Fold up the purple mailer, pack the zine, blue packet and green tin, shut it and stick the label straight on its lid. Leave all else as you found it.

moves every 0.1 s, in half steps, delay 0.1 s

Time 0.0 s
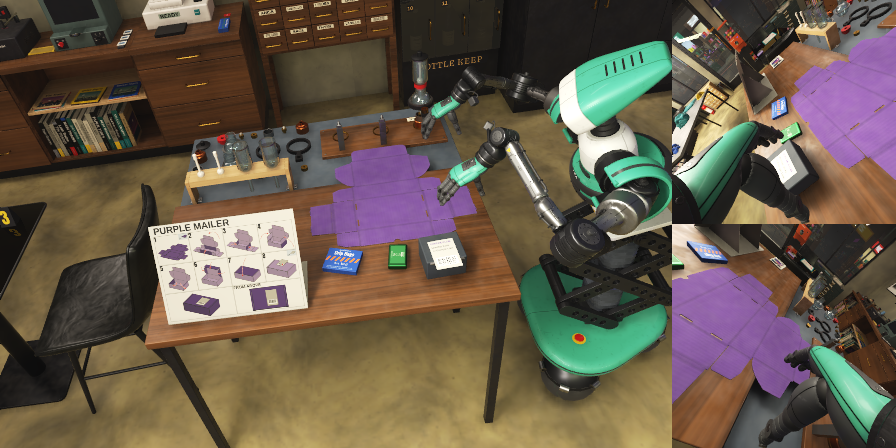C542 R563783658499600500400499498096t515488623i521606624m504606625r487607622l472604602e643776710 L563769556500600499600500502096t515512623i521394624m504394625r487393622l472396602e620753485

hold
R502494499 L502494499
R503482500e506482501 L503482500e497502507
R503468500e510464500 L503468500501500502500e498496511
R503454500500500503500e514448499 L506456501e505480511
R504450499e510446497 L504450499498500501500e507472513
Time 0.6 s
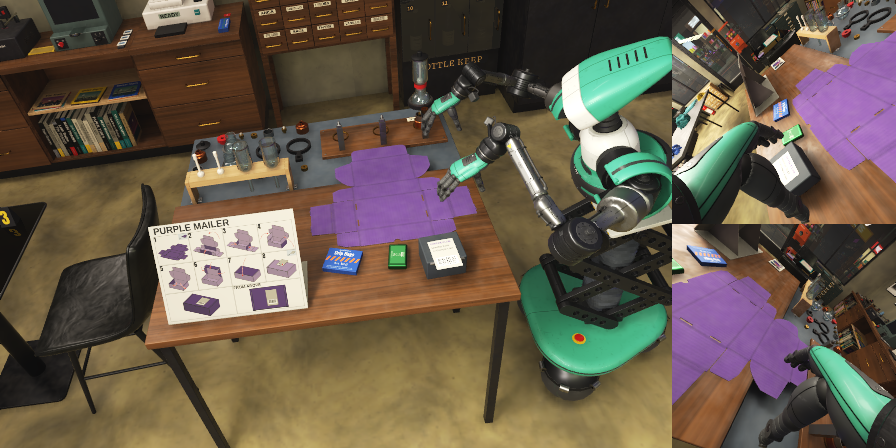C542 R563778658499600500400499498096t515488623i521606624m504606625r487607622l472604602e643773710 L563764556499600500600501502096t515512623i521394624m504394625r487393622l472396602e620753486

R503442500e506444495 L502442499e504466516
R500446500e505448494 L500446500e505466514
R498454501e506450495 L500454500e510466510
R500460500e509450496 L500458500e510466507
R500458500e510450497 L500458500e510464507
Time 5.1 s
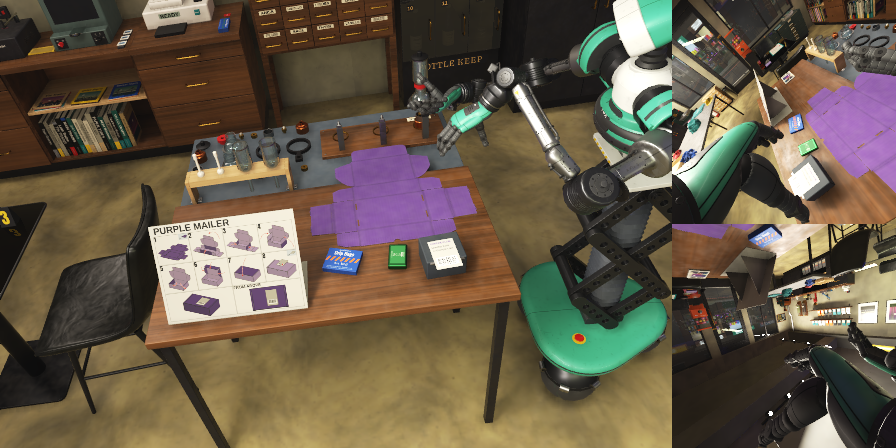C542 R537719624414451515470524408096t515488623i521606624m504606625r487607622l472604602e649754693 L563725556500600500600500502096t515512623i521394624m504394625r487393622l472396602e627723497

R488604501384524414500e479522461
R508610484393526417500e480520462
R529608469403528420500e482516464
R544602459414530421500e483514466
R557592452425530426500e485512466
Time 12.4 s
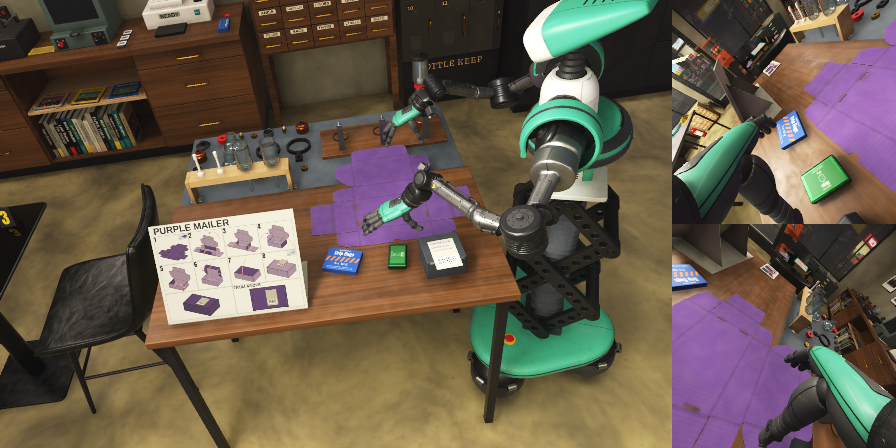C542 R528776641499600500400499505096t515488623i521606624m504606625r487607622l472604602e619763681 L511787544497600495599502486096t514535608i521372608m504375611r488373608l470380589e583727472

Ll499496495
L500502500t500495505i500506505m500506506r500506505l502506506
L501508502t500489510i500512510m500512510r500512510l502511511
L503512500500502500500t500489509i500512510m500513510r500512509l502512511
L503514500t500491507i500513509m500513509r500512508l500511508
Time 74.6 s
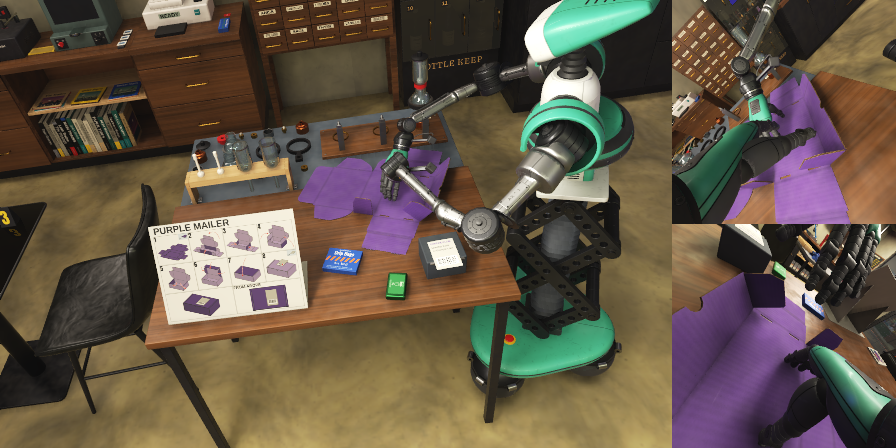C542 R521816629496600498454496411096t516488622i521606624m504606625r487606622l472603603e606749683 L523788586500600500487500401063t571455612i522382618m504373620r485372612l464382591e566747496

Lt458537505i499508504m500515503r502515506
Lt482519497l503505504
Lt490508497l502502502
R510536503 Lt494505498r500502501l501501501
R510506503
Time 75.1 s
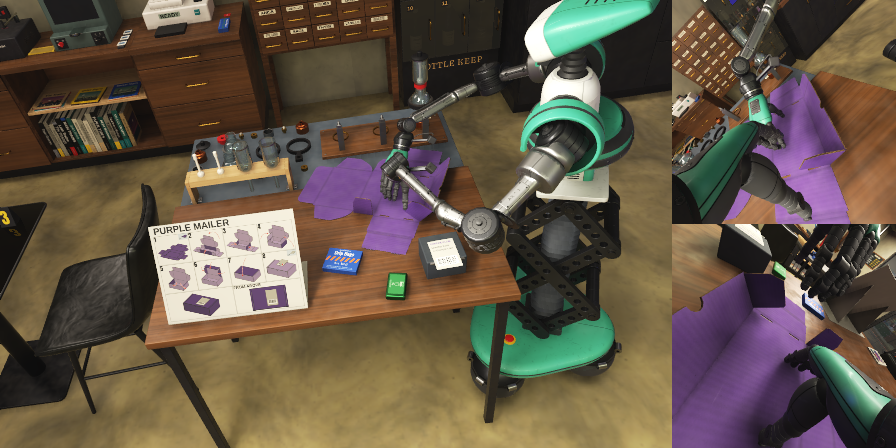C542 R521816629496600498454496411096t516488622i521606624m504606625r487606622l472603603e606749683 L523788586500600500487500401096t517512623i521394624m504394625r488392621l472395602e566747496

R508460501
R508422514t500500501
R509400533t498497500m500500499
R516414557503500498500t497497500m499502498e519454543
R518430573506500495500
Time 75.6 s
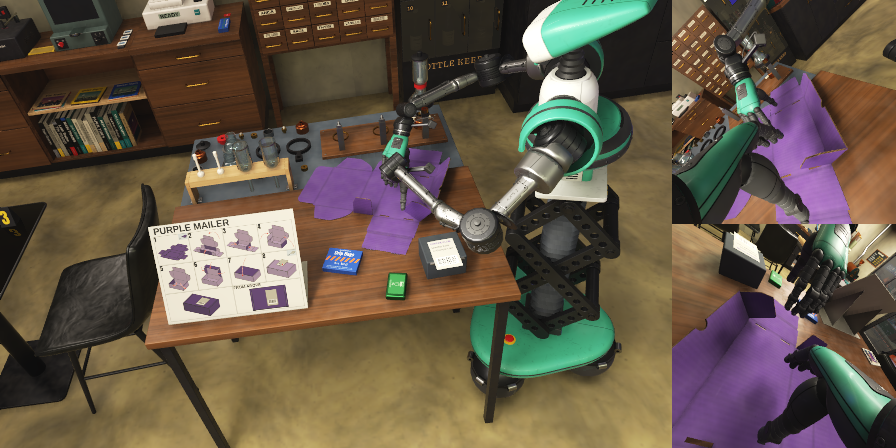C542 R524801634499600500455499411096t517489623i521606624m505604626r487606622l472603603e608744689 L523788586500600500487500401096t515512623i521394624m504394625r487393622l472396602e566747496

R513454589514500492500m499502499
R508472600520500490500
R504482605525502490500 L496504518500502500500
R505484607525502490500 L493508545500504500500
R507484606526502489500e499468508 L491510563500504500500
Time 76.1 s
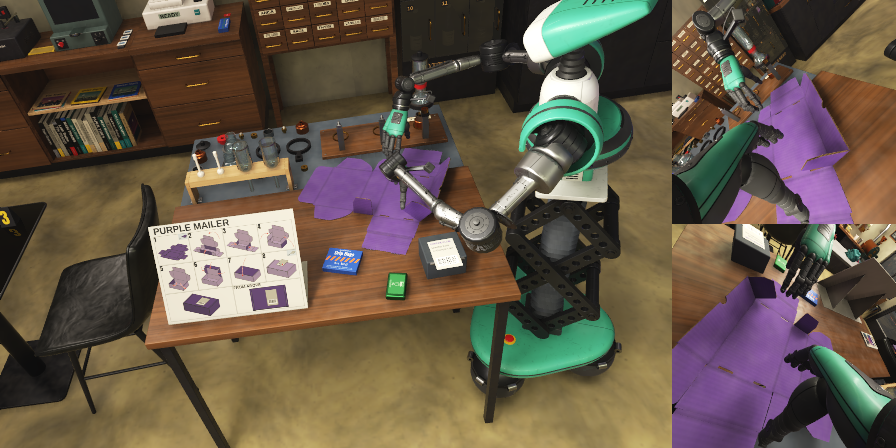C542 R527791659505599515454516413096t515488623i521606624m504606625r487606622l472603603e613735696 L522789588500600500486500401096t515512623i521394624m504394625r487393622l472396602e565748497

R507484609526500489500e497468507 L489510567500504500500
R505484607525500490500e495472503 L488510565501504502500
R507486606525502490500 L489512564501504502500
R506484604525502490500 L491510563503504500500
R506484604525500490500 L491510563503504500500
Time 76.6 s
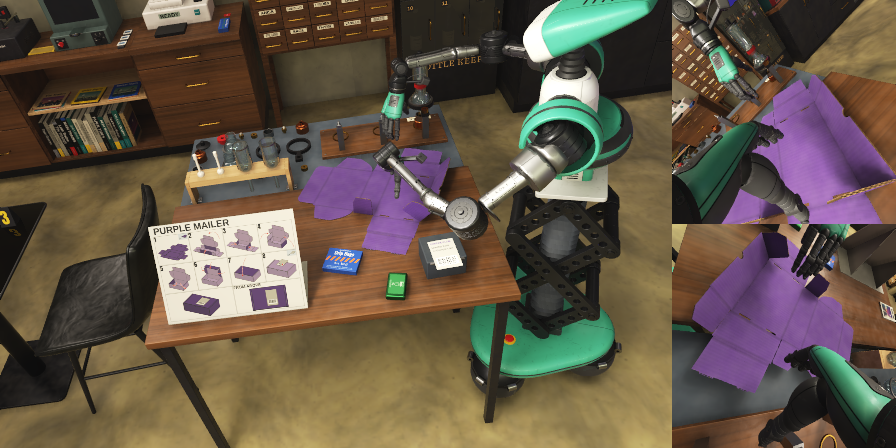C542 R529787688515592537456539419096t515488623i521606624m504606625r487606622l472603603e612728698 L519792606501600500482500402096t515512623i521394624m504394625r487393622l472396602e559751513

R504488574519500492500 L491526556501504502500
R502494533 L493546542
L496572522500502500500
L500594507
R500500497 L503590500
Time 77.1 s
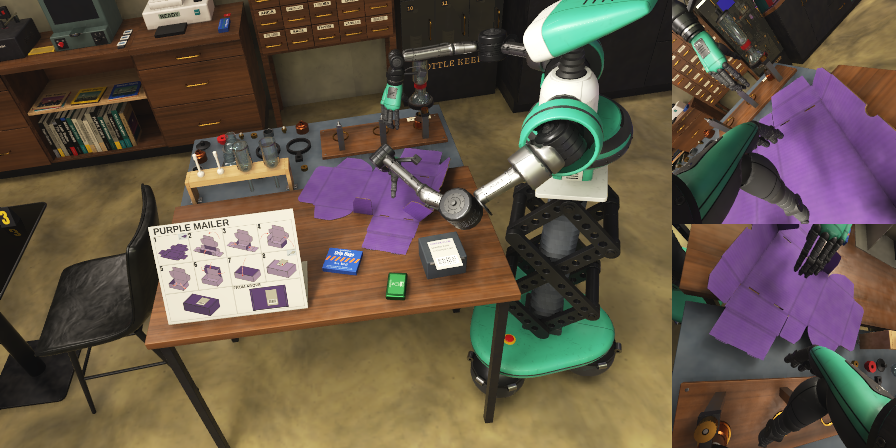C542 R529785701519587546458549424096t515488623i521606624m504606625r487606622l472603603e610725697 L517804617501600500480500402096t515512623i521394624m504394625r487393622l472396602e558755526

L502570499
L500540500
L500518500
hold
hold
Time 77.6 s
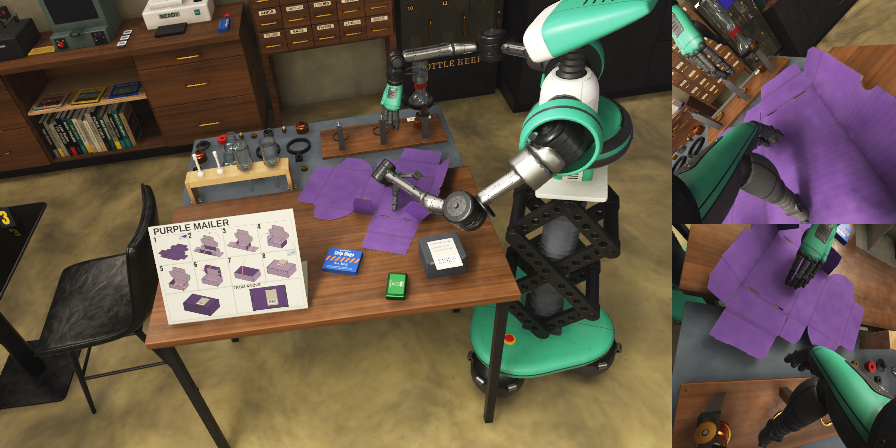C542 R529785701519587546458549424096t515488623i521606624m504606625r487606622l472603603e610725697 L517816617501600501479501402096t515512623i521394624m505394625r487393622l472396602e561759529

Lm499500500
Rt507504501i500503499m500501500
Rt536526501i501509496m500510499r500504499l499502499
Rt557556487i503525486m500521495r498515494l497506496
Rt549581467i505530479m500533487r497525487l492513490
Rt510587453i504527478m501531484r496529482l491514488
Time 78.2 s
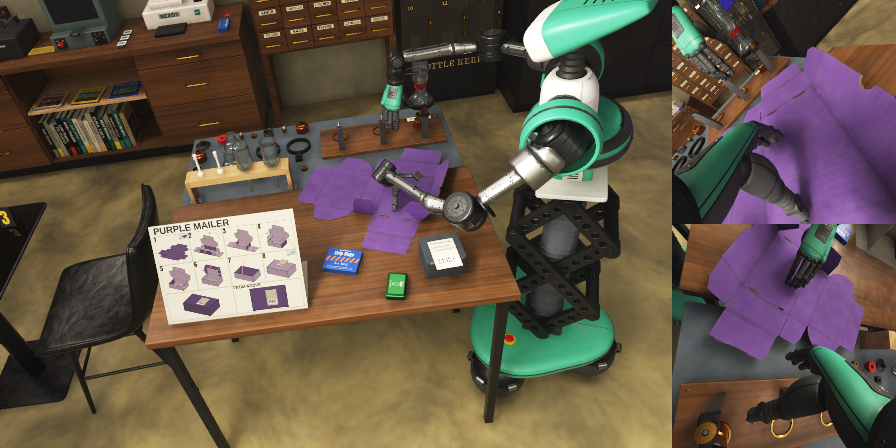C542 R530785701519587546458549424089t552512624i522615620m504617624r487612620l471605602e610725697 L517816617500600501479501402096t515512623i521394624m504394625r487393622l472396602e561760529

Rt483563463i503516485m501523484r497518487l491514487
Rt482530481m500512489r498510491l495508491
Rt488510495m500506494r499506494l497505494
Rt493503500r499505495
R500512500t495502500i500501498m500501499l499503496
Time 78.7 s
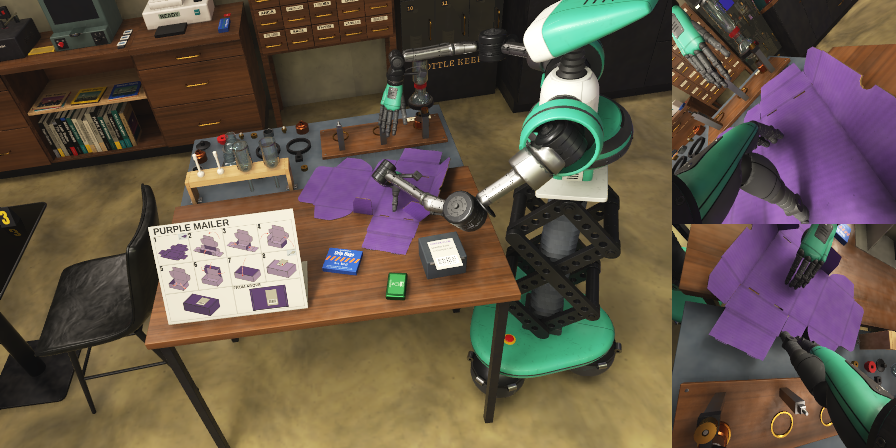C542 R529785701519587546458549424031t560601575i527643598m504652603r483643600l462619590e610725697 L517816617500600501479501402096t515512623i521394624m504394625r487393622l472396602e561760529

R500546503500500503500t497502499r500500499l499504495
R501578504498500504500r500500499 Lm499500501
R502584503i500500499r500499500 L500500500
R501572502t501500500i500500499r500499500e497524490
R500558500r500504495e496518491
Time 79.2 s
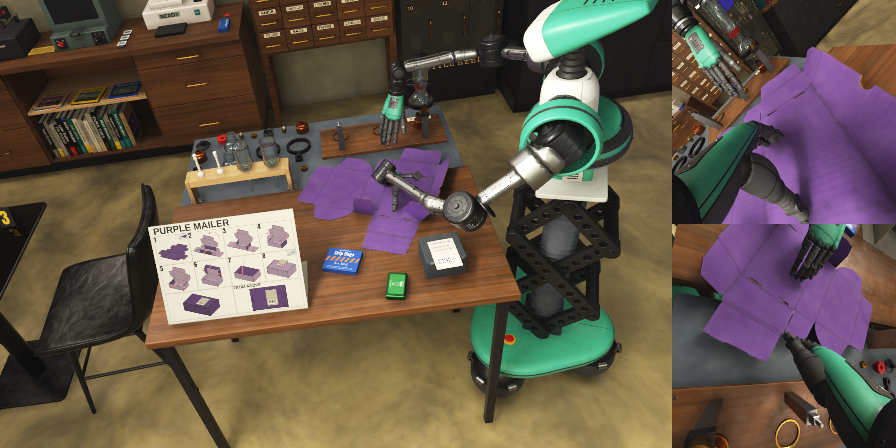C542 R530798701518588545457548424028t556604574i526641600m504653602r483641602l461620589e610731696 L518816617500600501479501402096t515512623i521394624m504394626r487393622l472396602e561760528

R500544500t499500500i500501499r500505494e497514492
R500526500i500504495
R500506500
Lm499500499
Ri501503496
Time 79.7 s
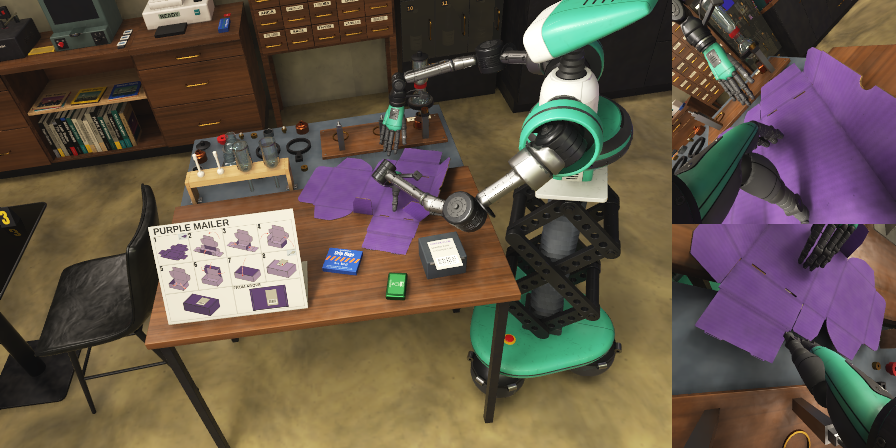C542 R530807701518588545457548424028t555604574i526640601m504653602r483642601l461620589e609734694 L518816617500600501479501402096t515512623i521394624m504394626r487393622l472396602e561760528

Rr500499500
Rr499503496 L500502500m499500500
L500508500
R500500500i500503496 L500514500
L500518497m500500501
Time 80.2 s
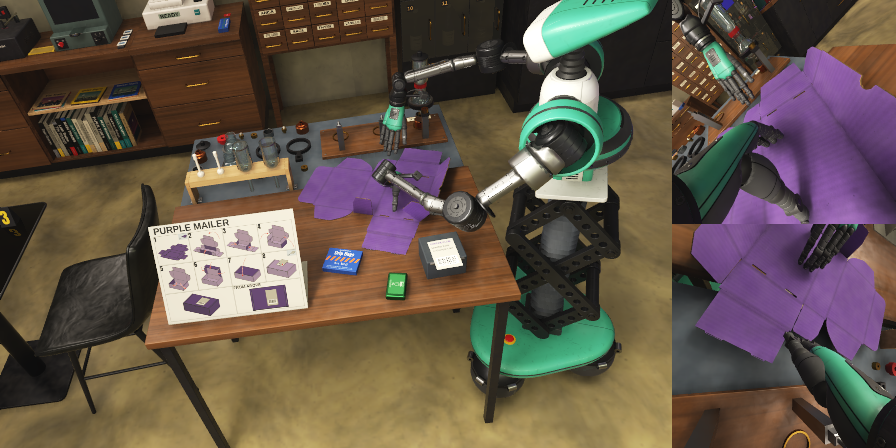C542 R530807701517588545457548423028t555604574i527640601m504653602r483641602l461620588e609734694 L518817617500600501479501402096t515512623i521394624m504394625r487393622l472396602e561760529

Rr500503496 L500522497
L500526497
L500528497t500499501
Lt500498501m499499502
Lt500497501
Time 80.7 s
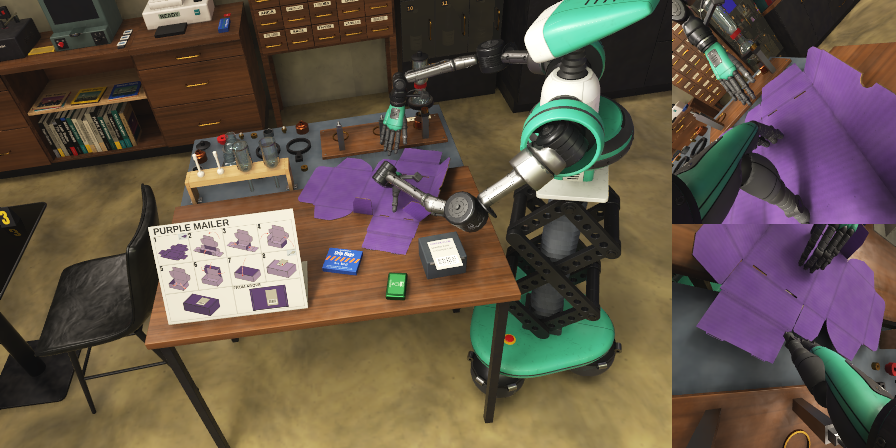C542 R530807701517588545457548424028t555604574i526641601m504653602r483642601l461621588e609734694 L517817617500600503480503402096t515514622i521394624m504394624r487393622l472396602e561760529

hold
Lt500496501m498498502
R497508502498500501500 L500530497
R494530502 L500532497t500495501
R491544494 Lt499495502
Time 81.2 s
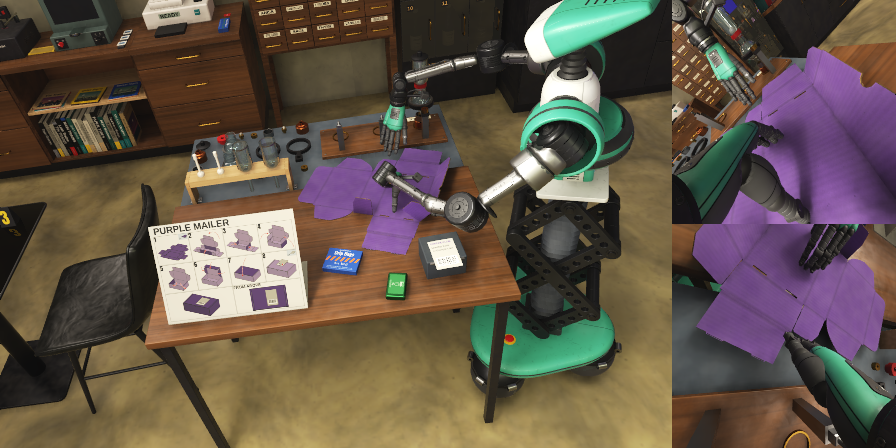C542 R530807701517588545456547423028t555604574i526641601m504653602r483642601l461621588e610734694 L517817617500600503480503402096t515514622i521394624m505394625r487393622l472396602e561760529

R483534473499498498500 L500534497t499494502m498498501
R482512464498498501500
R488500477491500504500 Lt499493502m497497501
R493500490481500511500m501506493
R496504498472498515500i501506493m502508491 Lt499492502
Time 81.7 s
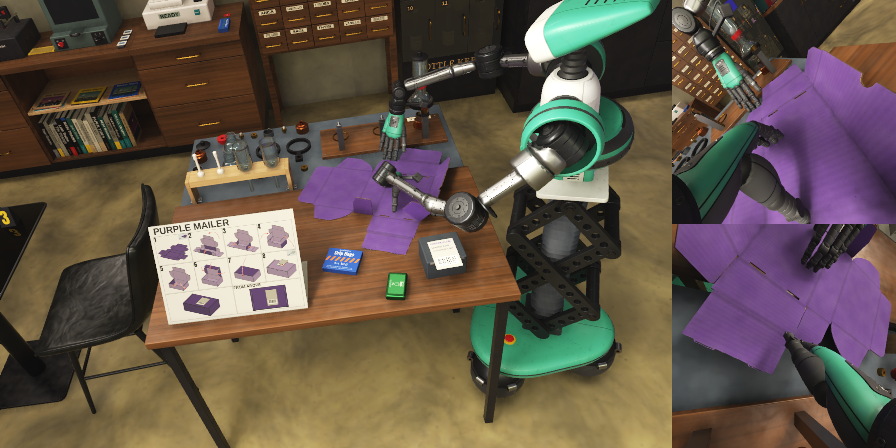C542 R529813697516589543456545423023t555604574i526638603m503646609r483642601l461621588e608737691 L517817617500600504479503402096t516515622i521394624m505395625r487393622l472396602e561760529

R496510501464498518500i501507491m502509490 Lm497496501
R497518502459498522500i502507490 Lt499491503
R497522500459498522500i502507490m502510489
R496518498467498519500i501506491m502509490 Lm497495501
R494508499473500514500t501500500i500501499m502507492 Lt499491503
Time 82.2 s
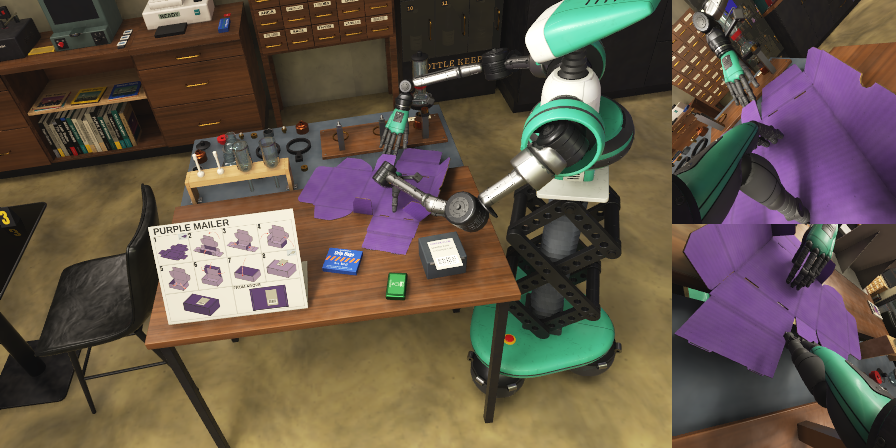C542 R529816697500599515451513414028t555604574i527642599m504651604r483642601l461621588e614743694 L517817617500600504480503402096t515514623i521394624m504394625r487393622l472396602e561760528

R494498499483500510500m502505494
R494490499489500505500i500500499 L502534499
R494482495494500502500m500501498
R493480490m499500500 Lm496497500
R493486483i500500499l500499500e509490509
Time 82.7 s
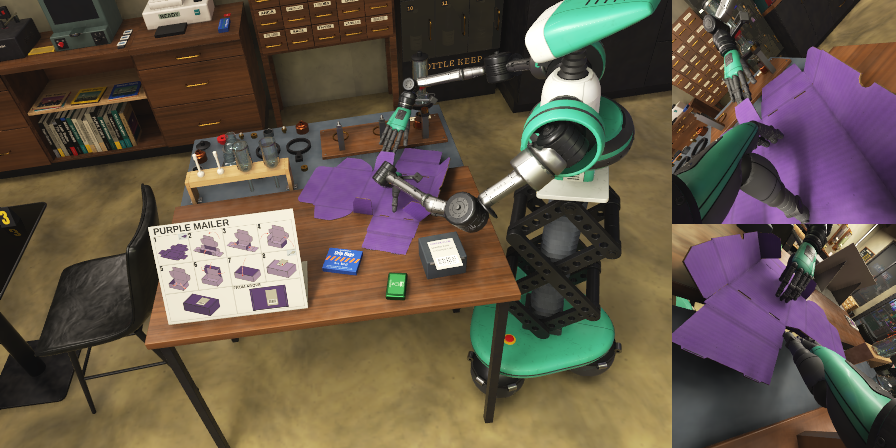C542 R528814695492600501451497413031t556604575i527641600m506657597r483642601l461621588e616745694 L517817617500600503480503402096t515512623i521394624m504393626r487393622l472396602e561760528

R494492475i500500499e509490509
R489484464505500497500i500500499m499500500e504486509
R484474457513498491500i500504495l499504495
R478470452519500489500m500499501 Lt500491503
R475474449521500488500m501499501 Lm497496501
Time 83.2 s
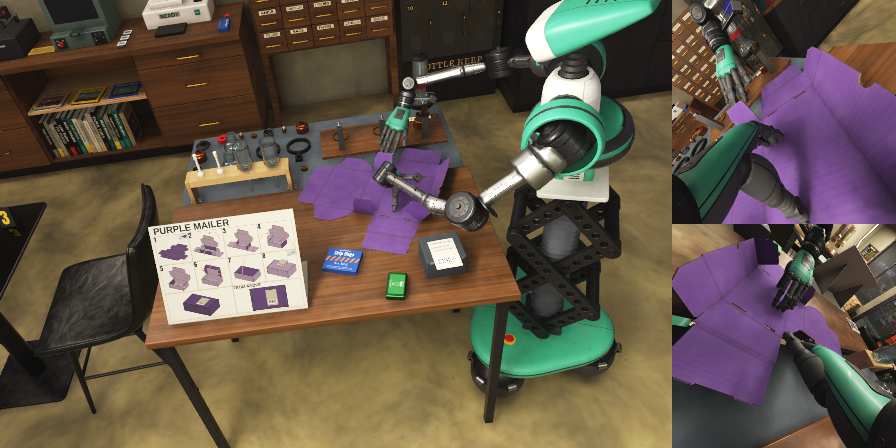C542 R527809687494600505451502413028t556604575i526638603m504656599r483642601l461619590e617742697 L518817617500600503479503402096t515513623i521394624m504394625r487393622l472396602e561760529

R474482447522500486500m501499502
R473492445524500485500m501499501
R474504443527500483500
R473518445529498482500m500501499 Lt500490503
R476534456528498485500m500499500
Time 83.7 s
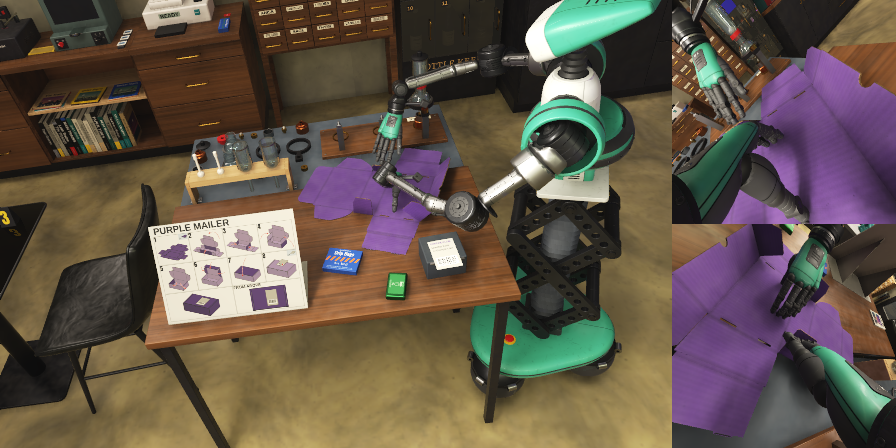C542 R522804673507596526452526416028t556604575i526640601m504654602r483642601l461621588e608737692 L517817617499600503479503402096t515513623i521394624m504394625r487393622l472396602e561760529

R481540467523500488500m500499501
R490528485513500493500
R496506505500500500500
R509482533485500506500 Lm498497501
R518450559472500513500e557484570
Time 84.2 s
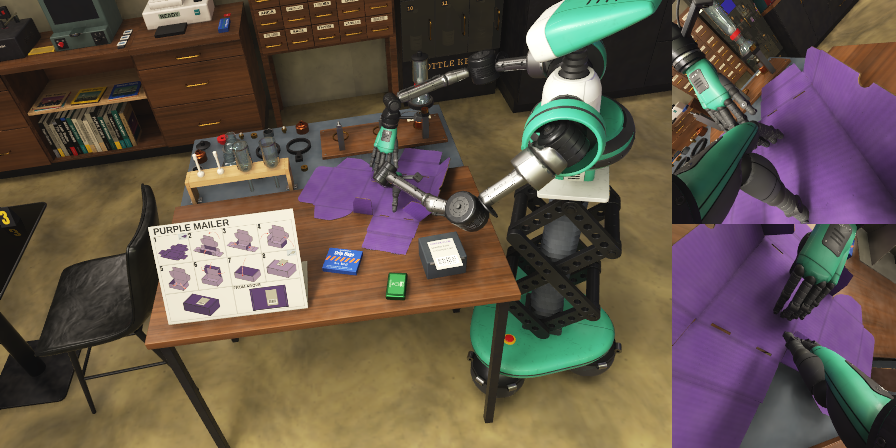C542 R519809667513591540455541421028t556604575i526640601m504654601r483642601l461621588e600737683 L518817617499600503479503402096t515512623i521394624m503393625r487393622l472396602e561760529

R522428575469500515500 Lt501491503
R531430574474500511500
R554458565485502503500
R578490557495506494500
R590508553501508487500 L502532499
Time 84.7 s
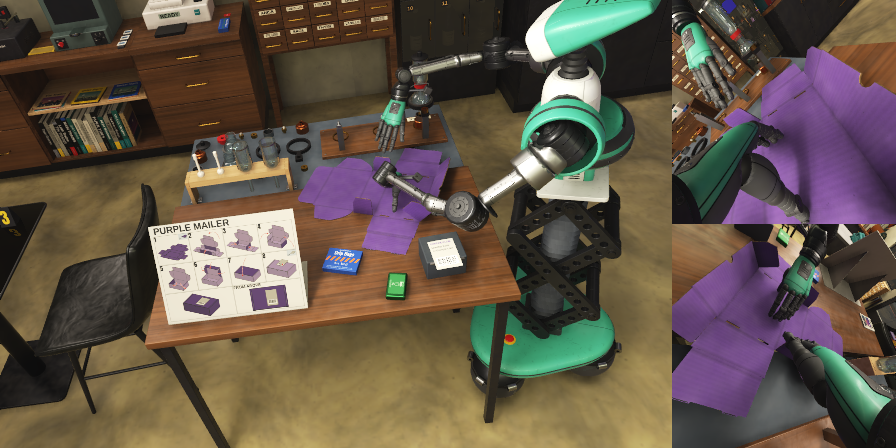C542 R528794681504598520452519415028t556604575i526640601m504653602r483642601l461621588e616733699 L517817617499600503479503402096t515512623i521394624m504393625r487393622l472396602e561760529

R594514548501506487500
R597524532499508491500e587486536
R598532516498510497500
R600540505497510500500
R599542500497510500500
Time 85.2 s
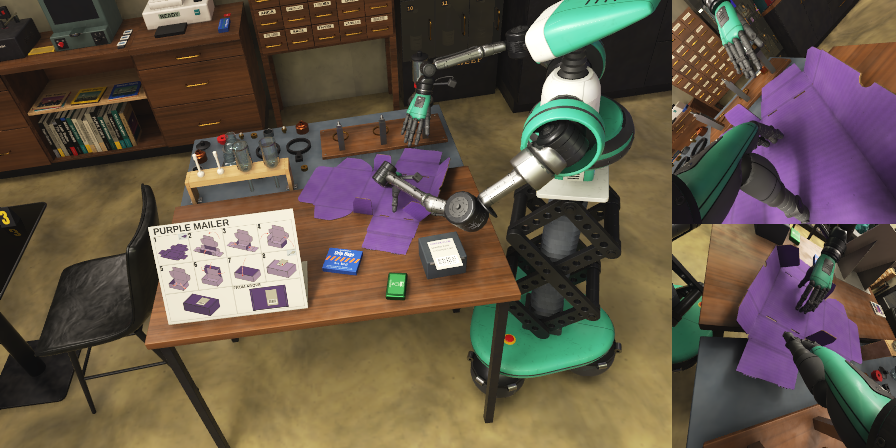C542 R553798691511597519447522418028t556604575i526640601m504653602r483642601l461621588e639731709 L517817617500600503479503402096t515512623i521394624m504393625r487393622l472396602e561760529

R599544498497510500500 Lt500491502
R599540493497510500500
R595534478497514500500 Lm497497501
R592526463497520500500 Lm497497502
R592522456499522498500 Lt500490503
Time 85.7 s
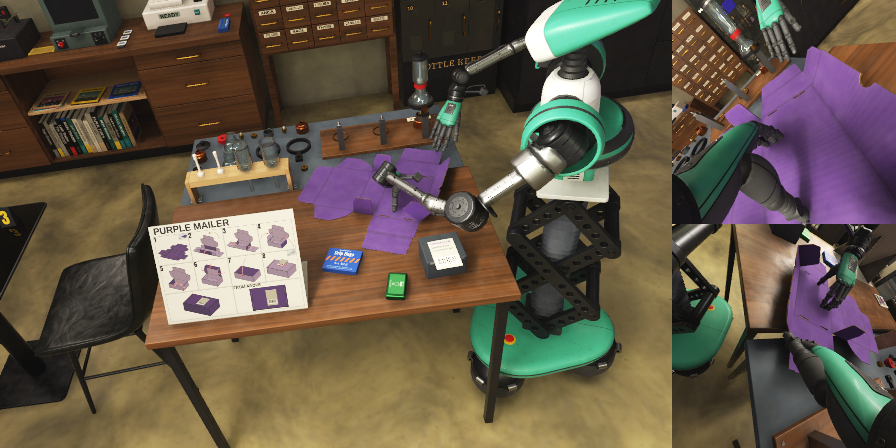C542 R580808688512598517439521424028t556604575i526640601m504653602r483642601l461621588e663725712 L517817617500600503479503402096t515513623i521394624m504393625r487393622l472396602e561760529

R582520453499520498500
R551516451499516498500
R518514453499512498500 Lm497497500
R493512453499508498500
R479512454
